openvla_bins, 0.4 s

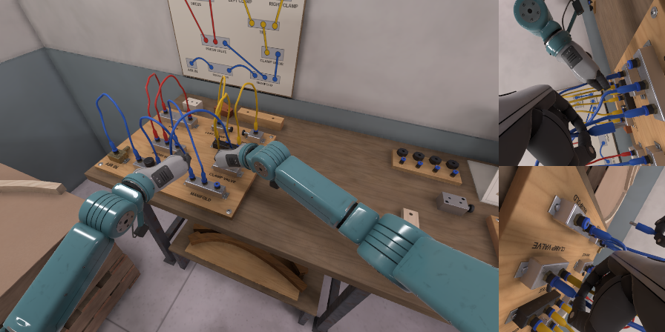R -55 -45 717, -3 -36 93, -97 22 5, 0, tips 19 38 106, 19 53 108, 6 44 65. L -194 -18 607, -24 -35 91, -89 45 -6, 0, tips 18 -38 106, 19 -52 108, 7 -45 63. Base. Head -7 46. Camera 585, 0 -70 -72

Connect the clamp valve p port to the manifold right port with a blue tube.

128 128 128 128 128 128 34 127 116 131 126 139 131 128 128 130 128 128 128 128 128 128 1 128 128 128 128 128 128 128 128 128 128 128 128 128 128
